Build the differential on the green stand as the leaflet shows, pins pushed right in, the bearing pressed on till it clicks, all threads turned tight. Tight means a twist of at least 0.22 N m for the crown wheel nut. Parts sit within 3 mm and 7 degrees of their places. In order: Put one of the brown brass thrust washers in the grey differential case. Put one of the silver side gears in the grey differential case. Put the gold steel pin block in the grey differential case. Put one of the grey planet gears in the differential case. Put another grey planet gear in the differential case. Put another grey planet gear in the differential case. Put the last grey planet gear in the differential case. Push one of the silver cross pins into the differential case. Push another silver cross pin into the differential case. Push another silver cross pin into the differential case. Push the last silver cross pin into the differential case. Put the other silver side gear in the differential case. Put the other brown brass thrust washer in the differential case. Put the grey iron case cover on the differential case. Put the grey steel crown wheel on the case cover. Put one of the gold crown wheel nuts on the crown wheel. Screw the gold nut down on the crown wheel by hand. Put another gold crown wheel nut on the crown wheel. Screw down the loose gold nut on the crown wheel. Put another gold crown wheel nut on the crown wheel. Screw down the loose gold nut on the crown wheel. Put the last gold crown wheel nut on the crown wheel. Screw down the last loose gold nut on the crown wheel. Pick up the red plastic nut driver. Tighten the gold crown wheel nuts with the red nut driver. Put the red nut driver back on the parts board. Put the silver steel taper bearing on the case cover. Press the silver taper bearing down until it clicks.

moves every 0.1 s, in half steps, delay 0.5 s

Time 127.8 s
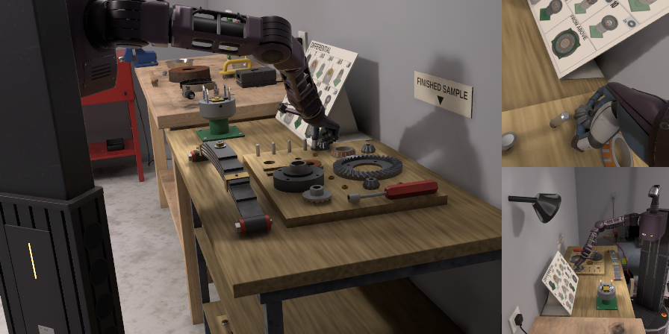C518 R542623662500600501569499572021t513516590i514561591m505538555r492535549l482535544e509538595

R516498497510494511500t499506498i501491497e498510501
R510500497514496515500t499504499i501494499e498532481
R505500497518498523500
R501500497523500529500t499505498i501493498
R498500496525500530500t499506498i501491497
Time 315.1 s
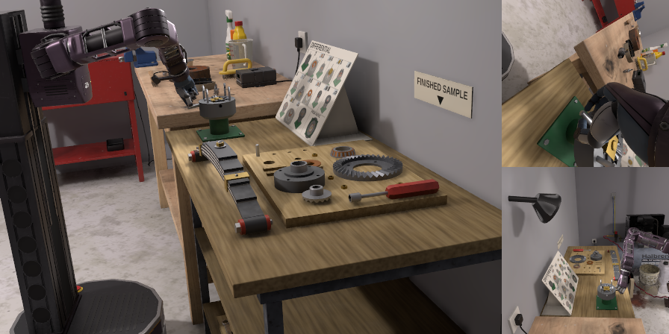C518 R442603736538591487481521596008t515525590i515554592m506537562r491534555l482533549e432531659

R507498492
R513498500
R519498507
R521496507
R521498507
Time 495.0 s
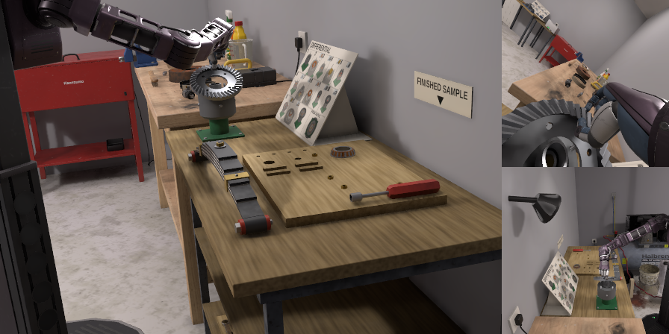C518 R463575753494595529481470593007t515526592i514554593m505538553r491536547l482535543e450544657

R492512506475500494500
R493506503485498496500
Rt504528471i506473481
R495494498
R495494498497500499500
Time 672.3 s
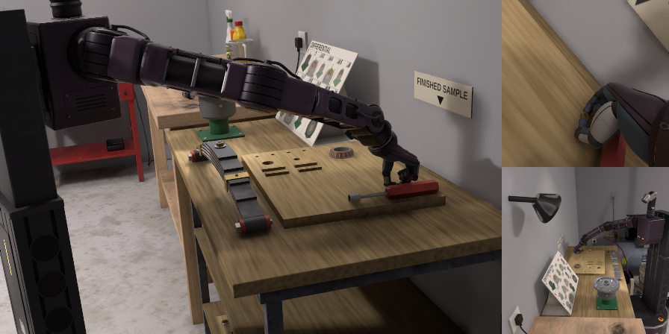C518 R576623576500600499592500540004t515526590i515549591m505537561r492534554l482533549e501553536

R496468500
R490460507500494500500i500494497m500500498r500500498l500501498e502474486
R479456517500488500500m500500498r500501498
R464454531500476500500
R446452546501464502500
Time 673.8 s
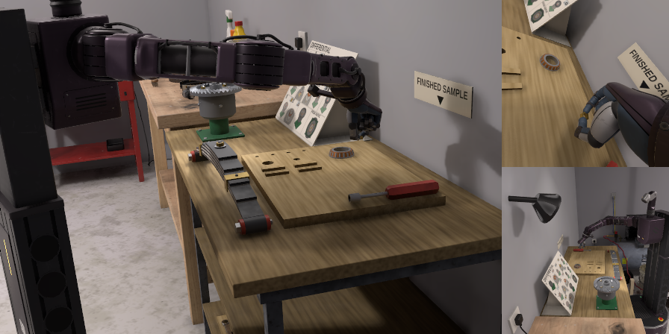C518 R554595596500600500557500582004t515527590i515548591m505538553r491535547l482535543e501538526

R486488511501492502500
hold
hold
hold
B502503503
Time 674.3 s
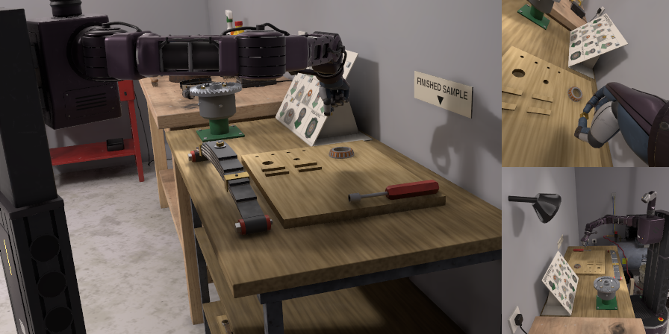C518 R540585608500600500526500596004t515527590i515548591m505538553r491535547l482535543e502536529

B506511510
B513522521
B519534532
B524545541
B527552548
B530557552
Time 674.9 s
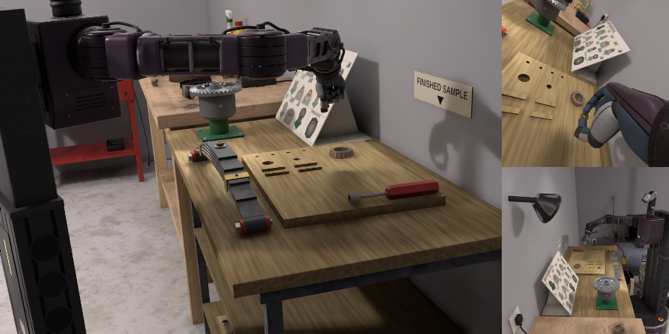C518 R539584610500600500524500597004t515527590i515548591m505538553r491535547l482535543e502536532

B531558554
B530557553
B528553550
B524546543
B520536534
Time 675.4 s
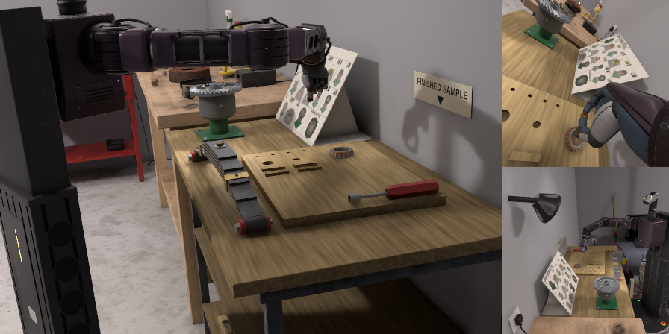C518 R530584654500600500511500599004t515527590i515548591m505538553r491535547l482535543e504536575

B514525524
B508513513
hold
hold
hold
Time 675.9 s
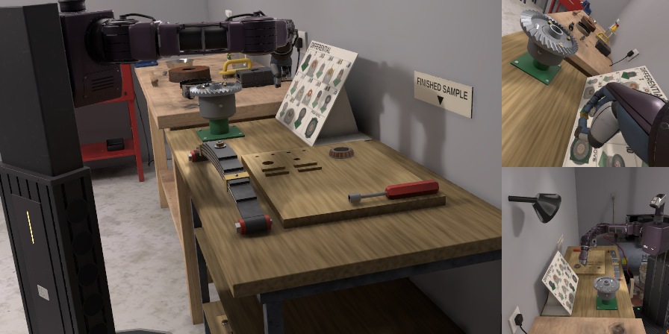C518 R510584708500600499493501600004t515527590i515548591m505538553r491535547l482535543e499536622

hold
hold
hold
hold
hold
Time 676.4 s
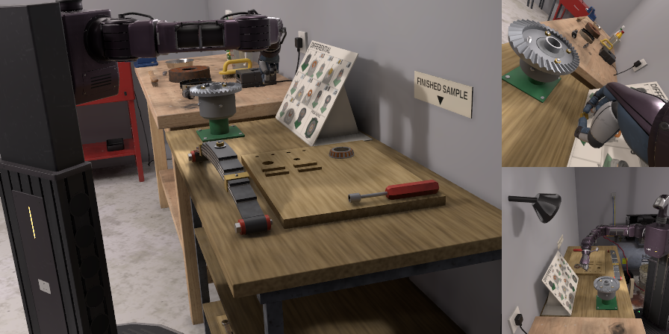C518 R506584716500600500490500600004t515527590i515548591m505538553r491535547l482535543e498536628

hold
hold
R487484502500494500500
R476472505500488500500
R455464513500478500500
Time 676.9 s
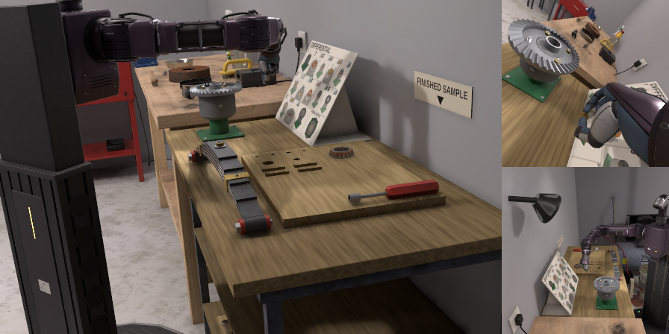C518 R506584716500600500490500600004t515527590i515548591m505538553r491535547l482535543e498536629

R437466521499468498500
R421476529499456498500
R408488535500448500500
R403498538501446502500e491502555
R403500538501446502500
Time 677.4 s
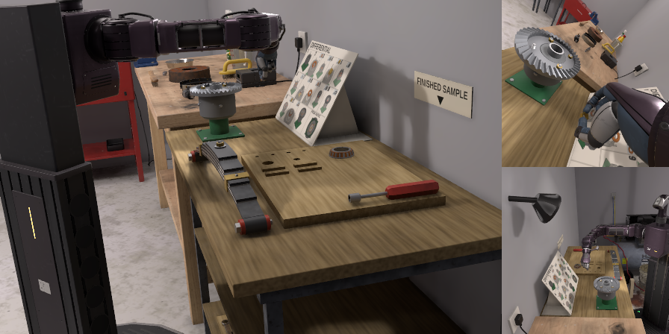C518 R503581717500600500484500599004t515527590i515548591m505538553r491535547l482535543e498535629

R400500537500446500500
R405502537500448500500t500505499r500501500
R417516531500454500500
R434532525500464500500
R456536515500476500500
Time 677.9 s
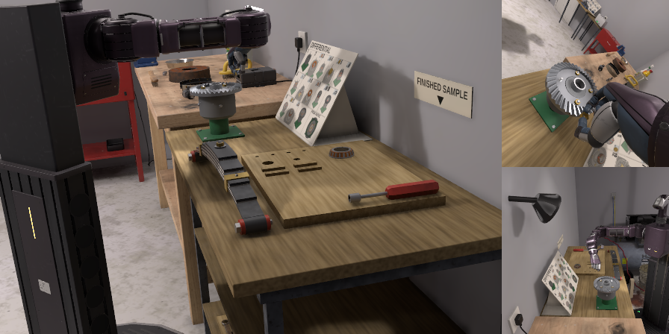C518 R482577725500600500446500584004t515527590i515548591m505538553r491535547l482535543e496535640

R473530509500486500500
R488516503
hold
hold
R497498499
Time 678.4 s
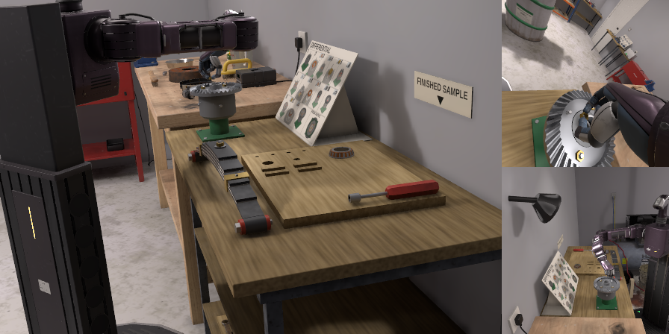C518 R461582734500600500416500555004t514527591i515548591m505538553r491536547l482535543e490540658

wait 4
R493504490502500504500
R489510481503500507500
R491512482
R496512491e504502489
hold
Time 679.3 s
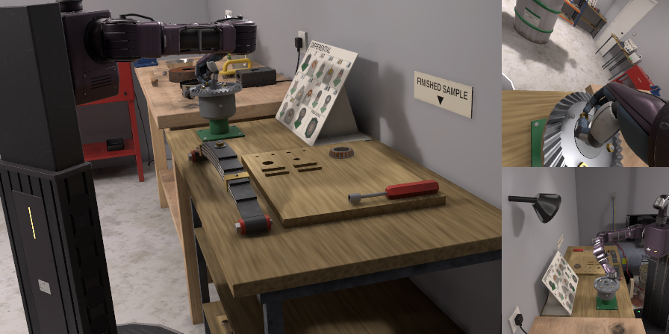C518 R459584734500600500415500553004t514527591i515548591m505538553r491536547l482535543e489541659

hold
hold
hold
R496500500500498500500
R496502500
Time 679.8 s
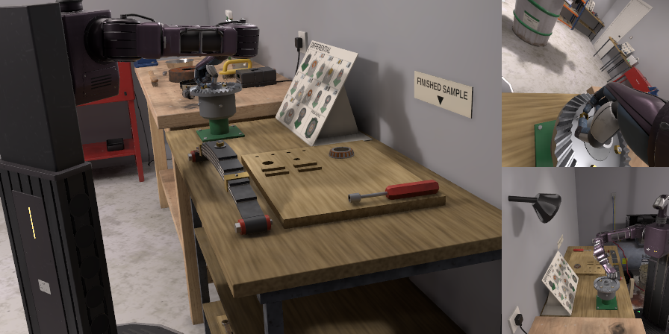C518 R458587731497600502415496553004t514527591i515548591m505538553r491536547l482535543e491542656

R496504500
R497504499
R497504499
hold
R497502499
R497502499
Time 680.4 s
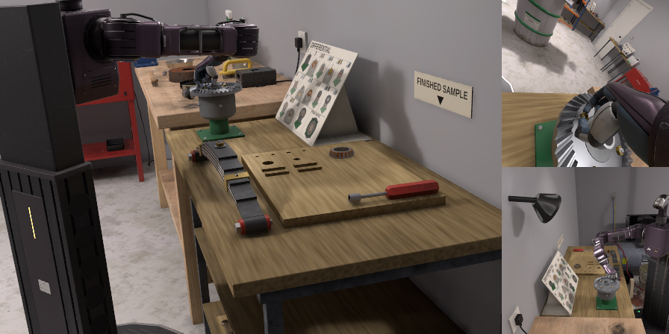C518 R458588731497600501415496552004t514527591i515548591m505538553r491536547l482535543e490543656

R497502499
R497502499
R497504499
hold
R497502499
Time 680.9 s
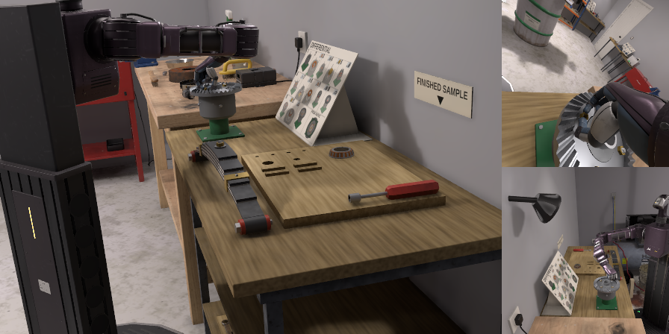C518 R458588731497600501415496552004t514527591i515548591m505538553r491536547l482535543e490543656

hold
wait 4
Rt501502499i501497498
Rt500500501i500499500
Rt500498500i500502500
Rt499496500i499504500
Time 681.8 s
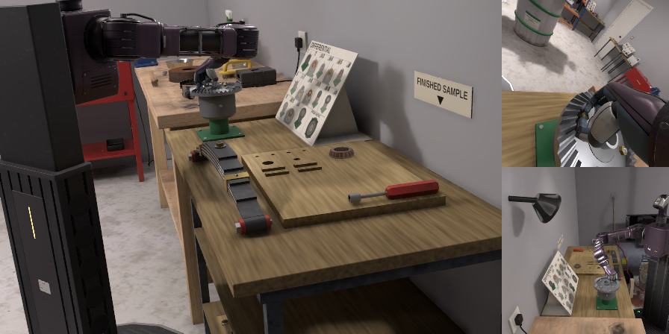C518 R458589731497600501415496552005t514526591i515549592m505538553r491536547l482535543e490544656

Rt500494500i499508500m500499502r500500501l500500501
Rt500494500m500499505r500499504l501497503
Rt501494500m500498506r500499503l500499503
Rm500499506r500498505l501498505
R496490497t503496500m500500505r500500503
R496476497t503499500r500499505l501499504
R496466497t502501500i500498500r500500503
R497462499t500505499i501494498m500500498r500500499l500501499
R498472501t500505499l501500498
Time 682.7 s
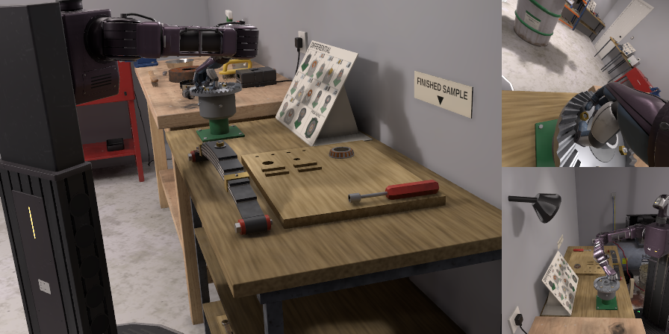C518 R458589732497600501415497552012t512521590i514556591m505536559r491535551l482534546e490544656

R496486502t500501500i500501500m500500501r500500501l500500501
Rm500500502r500500502l500500502
hold
R497498499r500500501
Rt503501501i499504502m500500501
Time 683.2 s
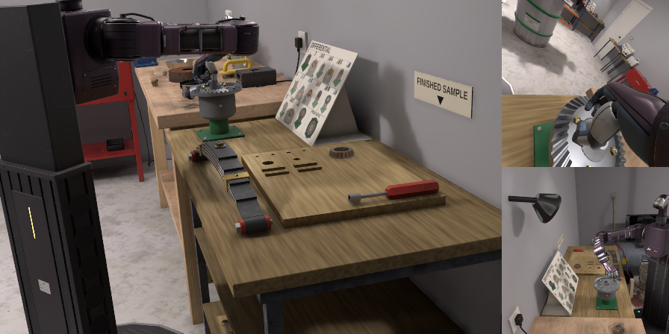C518 R458582731497600501415497552009t515523590i515552590m505536560r491534553l482533548e491541656

Rt521512502i499513507m500500512r500498505l500500501
Rt536528496i500539506m498524538r499507529l500500513
Rt538542485i504554494m498568538r495543545l493518534
Rt521549474i508549485m499586515r494581527l486554531
Rt501542472i507525487m501569491r495581499l484565512
Rt490527481i505508494m501533484r497552481l488554490
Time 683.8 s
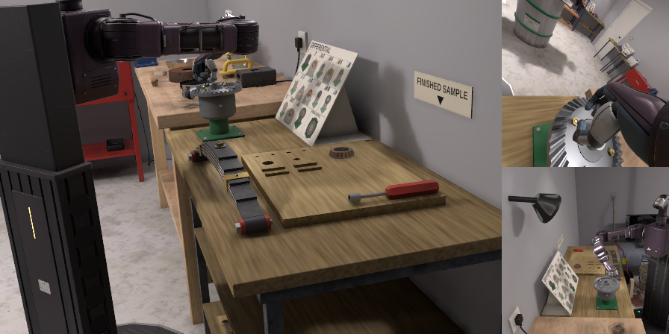C518 R458582731497600501415496552011t516523591i514558592m505536563r492534556l482533550e491540656

Rt491512492i501498502m500507495l496525486
Rt496497503i496481514m499483510r500498502l499507494
Rt495483510i493454522m499442512r502463518l502484510
Rt487470511i494434517m501419484r505425504l509449509
Rt476462504i497441506m502433463r506423472l514434485
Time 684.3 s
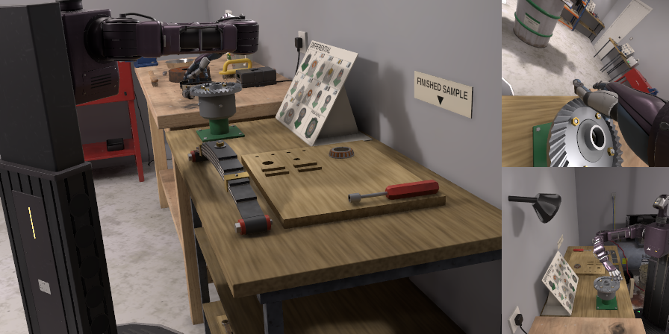C518 R458582731497600501415496552026t556579566i520616586m504620594r486611591l468587584e491540656

Rt475467496i500464498m502467461r505449457l512450467
Rt481478495i501486497r502483467l508479467
Rt491490497i500496499m501499493
Rt496496498i500499500m500500497r500500495l501500494
R500500504501500506500t498498499i500498499
